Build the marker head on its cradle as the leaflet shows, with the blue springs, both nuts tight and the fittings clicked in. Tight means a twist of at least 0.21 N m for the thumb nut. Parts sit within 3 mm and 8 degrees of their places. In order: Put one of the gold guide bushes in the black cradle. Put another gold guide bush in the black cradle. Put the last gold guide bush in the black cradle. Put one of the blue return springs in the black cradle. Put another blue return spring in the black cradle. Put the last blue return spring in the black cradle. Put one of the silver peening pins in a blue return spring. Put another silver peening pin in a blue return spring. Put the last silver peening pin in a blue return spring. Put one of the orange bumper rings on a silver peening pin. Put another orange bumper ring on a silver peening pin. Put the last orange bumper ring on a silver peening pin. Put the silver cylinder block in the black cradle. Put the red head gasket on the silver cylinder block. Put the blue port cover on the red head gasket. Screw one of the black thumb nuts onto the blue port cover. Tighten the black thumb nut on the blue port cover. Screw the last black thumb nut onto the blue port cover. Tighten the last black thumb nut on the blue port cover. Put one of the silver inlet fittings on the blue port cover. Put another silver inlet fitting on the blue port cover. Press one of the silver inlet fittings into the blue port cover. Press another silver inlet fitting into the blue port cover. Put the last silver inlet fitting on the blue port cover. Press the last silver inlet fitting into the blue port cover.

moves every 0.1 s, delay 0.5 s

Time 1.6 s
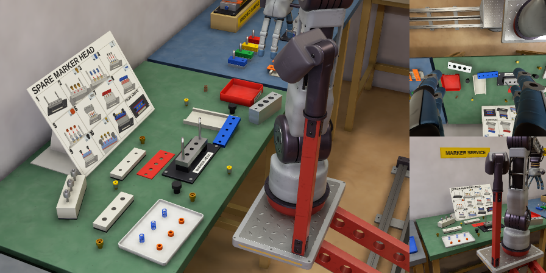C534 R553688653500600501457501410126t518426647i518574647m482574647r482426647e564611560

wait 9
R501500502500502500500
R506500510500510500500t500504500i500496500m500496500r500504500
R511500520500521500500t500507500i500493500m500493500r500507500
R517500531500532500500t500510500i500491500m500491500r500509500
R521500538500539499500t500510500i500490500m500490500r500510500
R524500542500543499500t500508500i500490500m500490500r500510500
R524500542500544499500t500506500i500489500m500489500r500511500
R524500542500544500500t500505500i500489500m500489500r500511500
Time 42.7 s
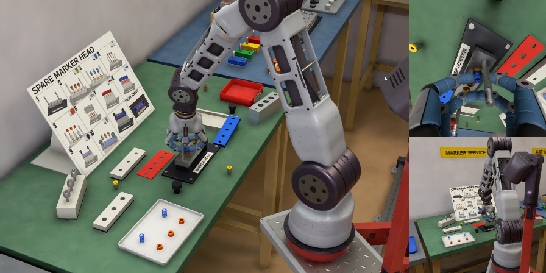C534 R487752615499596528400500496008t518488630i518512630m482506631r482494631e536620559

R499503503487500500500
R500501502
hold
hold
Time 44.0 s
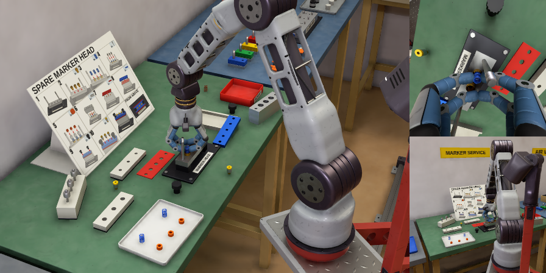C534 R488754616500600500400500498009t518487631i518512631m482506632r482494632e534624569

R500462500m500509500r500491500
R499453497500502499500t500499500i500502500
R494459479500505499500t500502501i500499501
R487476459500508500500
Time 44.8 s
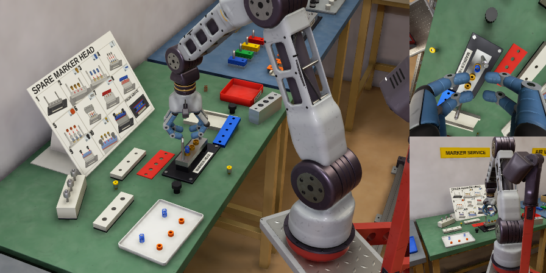C534 R487737615500600500400500496022t518481630i518519630m482517631r482483631e542618560

R481521436500513500500
R480521436499513500500
R480521436499513501500
R481521436499513500500
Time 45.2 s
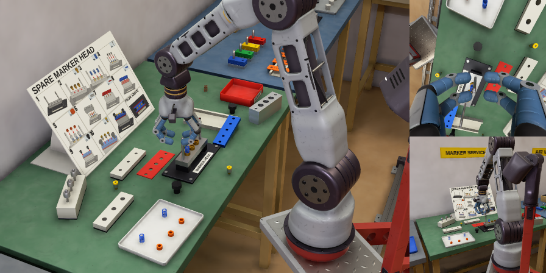C534 R480737592500600500401500512020t518482631i518518631m482518631r482482631e541616550

R481521438500513500500
R482521444500512501500
R487520460499508501500
R493517477499504501500
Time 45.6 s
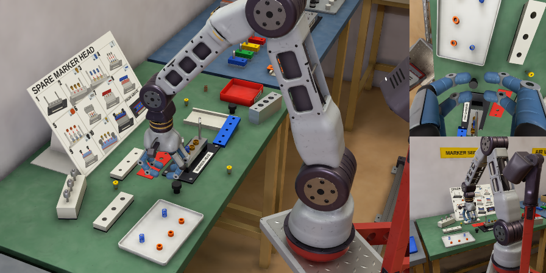C534 R471746565501600501405500531020t518482631i518518631m482518631r482482631e534617543

R496512489499502500500
R498507495
R499503498
hold
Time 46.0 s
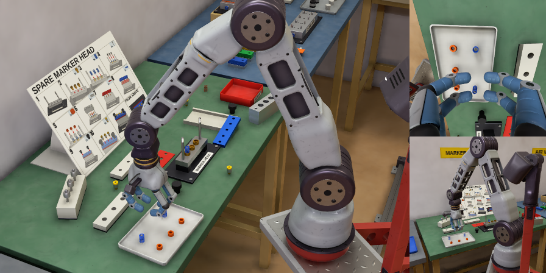C534 R464754541501600501412500547020t518482631i518518631m482518631r482482631e525621535

R500500500
hold
R500501500
R500508500
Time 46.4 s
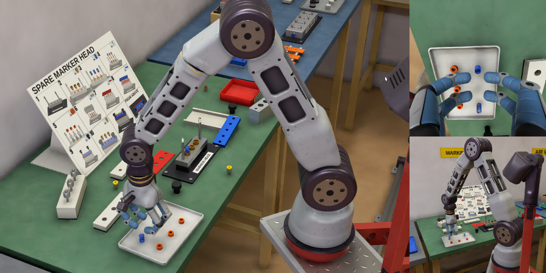C534 R462759536501600500413500549020t518482631i518518631m482518631r482482631e522622534

R500515500
R499517500500500501500
R500514500
R500509500
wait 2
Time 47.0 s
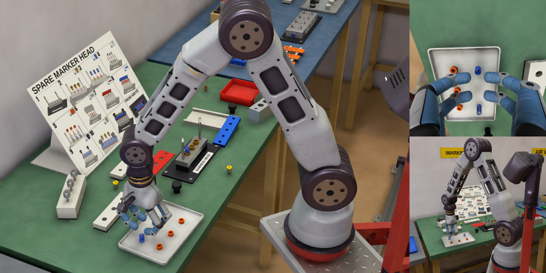C534 R462761536501600500413501549020t518482631i518518631m482518631r482482631e519624534

hold
Rt500503500i500497500m500496500r500504500
Rt500505500i500495500m500495500r500505500
Ri500495500m500495500r500505500
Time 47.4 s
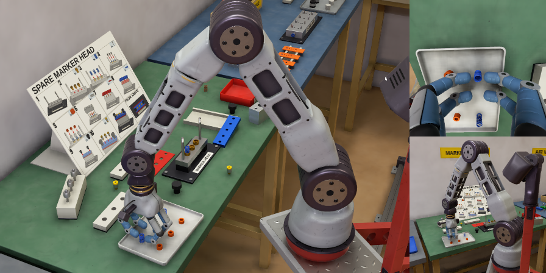C534 R462766536500600500413500549020t518482631i518518631m482518631r482482631e516625534

Rt500504500i500495500m500494500r500505500
Rt500501500i500499500m500494500r500505500
Rt500498500m500494500r500505500
Rm500494500r500505500
Rt500501499i500499499m500499499r500501499
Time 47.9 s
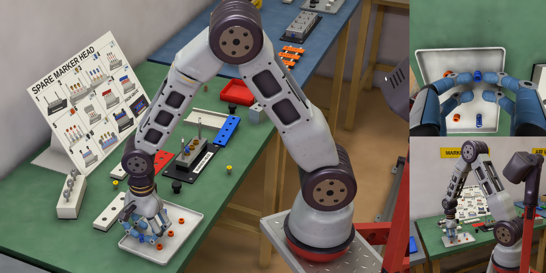C534 R462766536500600500413500549012t518486631i518514631m482513631r482487631e517625534

Rt500504498i500495497m500497497r500503497
Rt500506498i500492497m500494496r500506496
R500496502
R502489507
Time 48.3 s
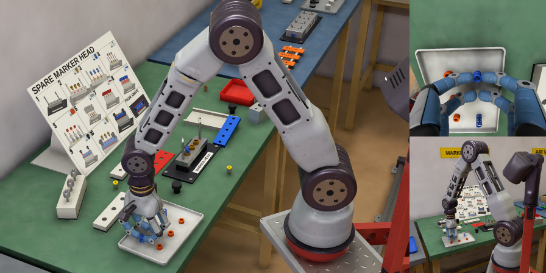C534 R462766536500600500413500549012t518485631i518513631m482507631r482492631e517625534

R506482518502499499500
R511480533503498498500
R515478547504497497500
R519477555505496497500
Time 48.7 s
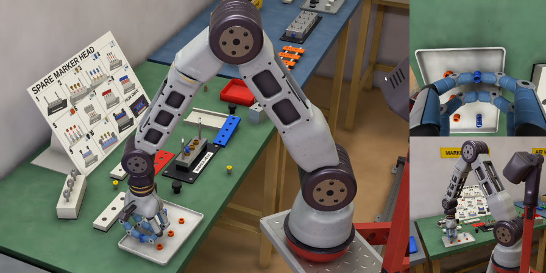C534 R462765537500600500413500549009t518487630i518512630m482505630r482493629e517625534

R520475558506496497500
R520475559506496497500
R520475559506496497500
R520475559506496498500
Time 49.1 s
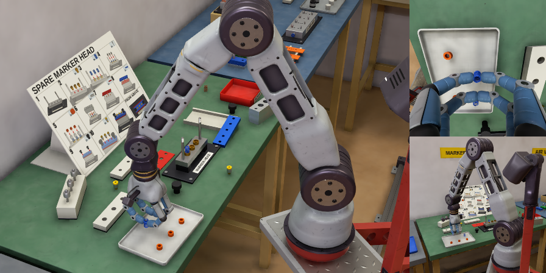C534 R466757549502600503412500547008t518487631i518512631m482505630r482493630e524621539

R520475559506496498500
R520475559506496497500
R520475559506495497500
R520475560506495497500
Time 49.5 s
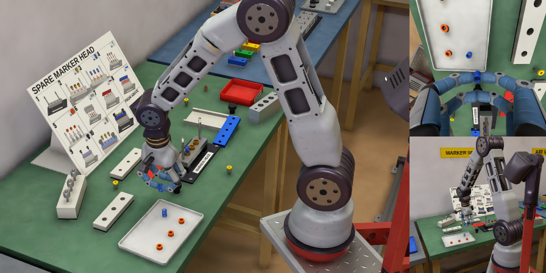C534 R475747573505599511409500541008t518487631i518512631m482505630r482493630e535617545

R520480559506496498500
R519489558507496498500
R515510545506497498500
R507537525
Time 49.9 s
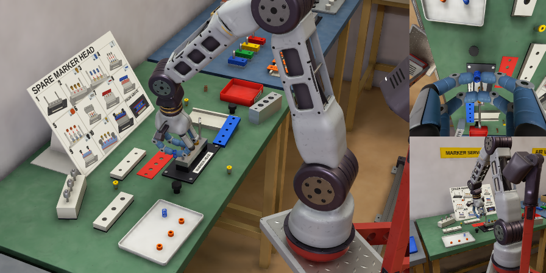C534 R484737598507598518407500536008t518487631i518512631m482505630r482493630e543615549

R501548508
R500539501
R500524499
R500514499
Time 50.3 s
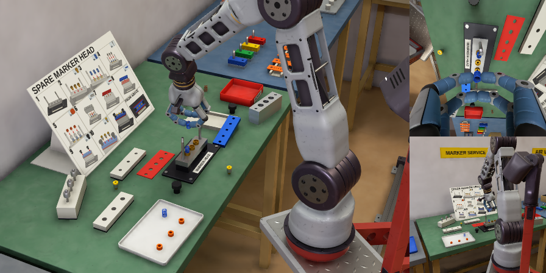C534 R492733621508596526405500531008t518487631i518512631m482505630r482493630e545616555

R500506500
hold
hold
hold
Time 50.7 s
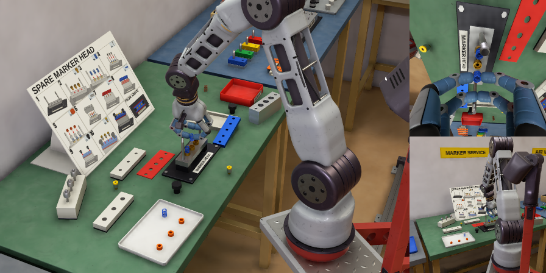C534 R492748622509596527405500530008t518487631i518512631m482505630r482493630e537620562

R500502500
R499504499500499500500
R499505499
R500504500
R500502500
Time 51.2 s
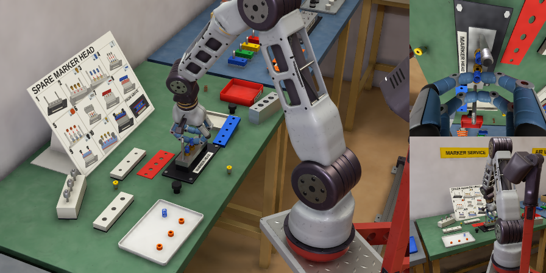C534 R492750623509596527405500530008t518487631i518512631m482505630r482493630e536621563

R500501499
R499501498
R499501498499500501500
R500502500492500502500
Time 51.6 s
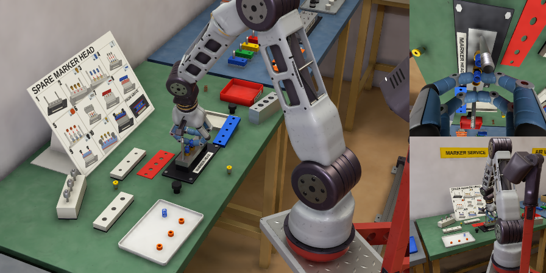C534 R492752622509596527404500530008t518487631i518512631m482505630r482493630e535621564

R502503502485500504500
R501504504481500506500
R501504503481500506500
R500503503488500504500
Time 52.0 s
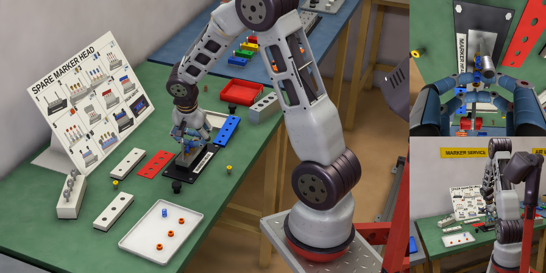C534 R492752622508596527404500530008t518487631i518512631m482505630r482493630e535622564

R500501502495500502500
R500501501
hold
hold
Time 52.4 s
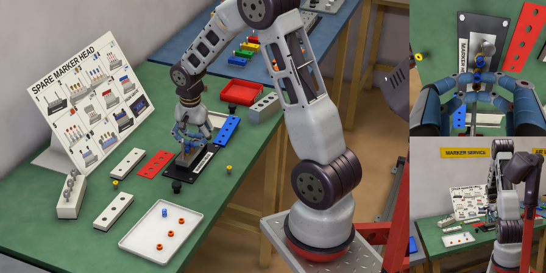C534 R492754622502600504405500530008t518487631i518512631m482505630r482493630e536624571

hold
R500500500500502500500t500502499i500497499m500497499r500503499
R501500500500503500500t500500499i500499500m500499500r500501500
R501500500500501500500t500499500i500501500m500501500r500499500
